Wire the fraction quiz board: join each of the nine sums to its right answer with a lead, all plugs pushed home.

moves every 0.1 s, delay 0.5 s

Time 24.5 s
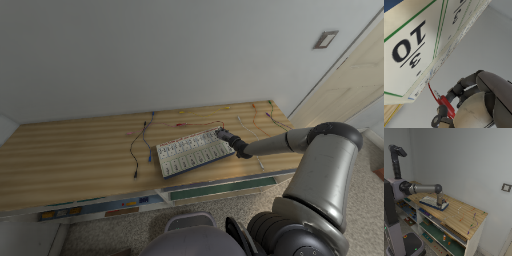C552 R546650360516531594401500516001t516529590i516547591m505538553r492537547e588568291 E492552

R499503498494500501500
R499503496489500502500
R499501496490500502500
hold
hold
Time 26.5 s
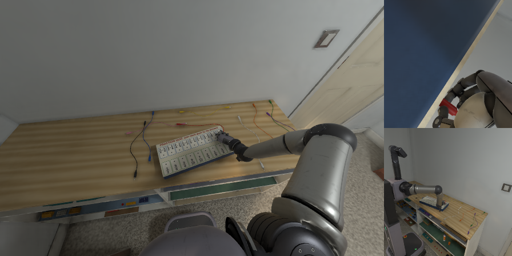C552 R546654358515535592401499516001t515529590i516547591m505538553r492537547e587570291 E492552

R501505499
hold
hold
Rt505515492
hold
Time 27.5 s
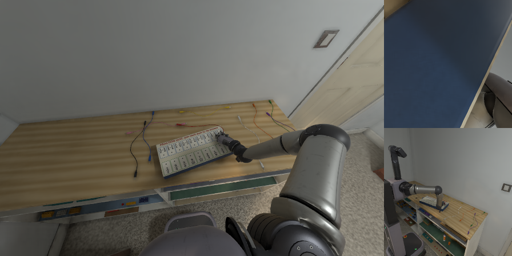C552 R546656358515535593401499516001t514529590i516547590m505538553r492537547e587572293 E492552

hold
hold
hold
hold
hold
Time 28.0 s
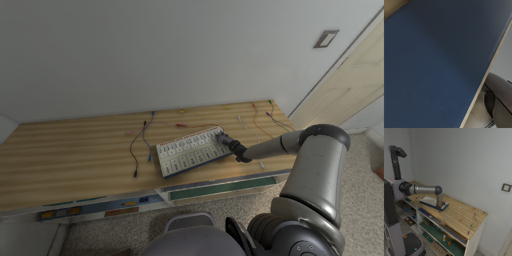C552 R546656358515535593401499516001t514529590i516547590m505538553r492537547e587572293 E492552

hold
hold
hold
hold
hold
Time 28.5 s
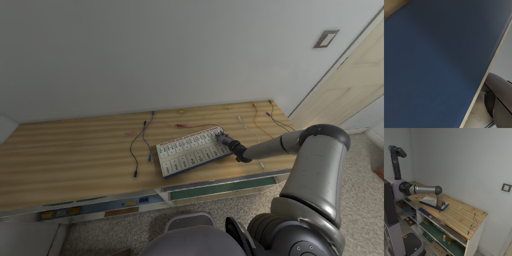C552 R546656358515535593401499516001t514529590i516547590m505538553r492537547e587572293 E492552

R500502499t503509496i502491495
R499500499t500502499i500498499
R498498492t500499500i499501500
R497495484t500498500i497502499
R495491477t500497499i499503499
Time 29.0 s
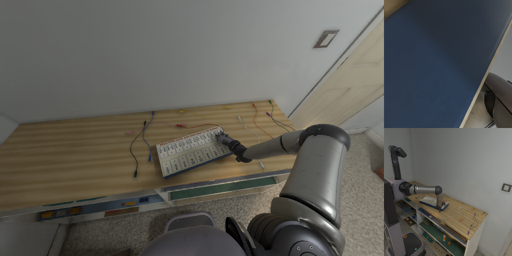C552 R546656358515535593401499516001t514529590i516547590m505538553r492537547e587572293 E492552

R495486476t500494500i499507500m500500501r500499501
R495480481499501500500i499507501m500499505r500499504
R494473488498502500500i499506501m500500505r500499504e513482483
R491462493490508502500m500500505r500499505
R487452496482515505500m500500505r500499504
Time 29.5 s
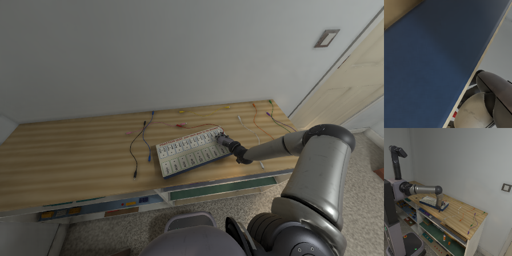C552 R545655355515536592401500516003t515527590i516549591m505538553r492537547e587571291 E492552

R483447497474521508500r500499504
R481448498470524511500r500499503
R480450501469526514500
R480451503469527516500
R480453505472527517500
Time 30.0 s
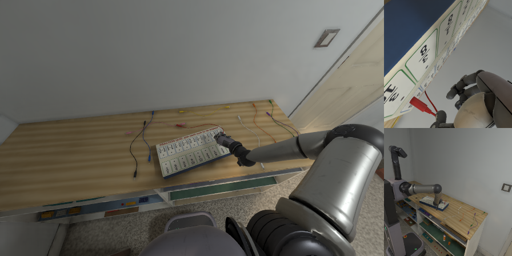C552 R543644349520542589402500522013t514522590i515557591m505537559r492535552e592563285 E492552

R479455506476525517500
R480461506482520515500
R483468505487515512500
R489480503493508508500
R494490502497504504500
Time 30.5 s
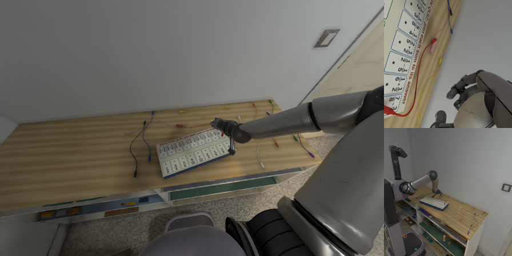C552 R536624348534578553416500554013t514522590i514557591m505537562r492534555e579534282 E492552

hold
hold
hold
hold
hold
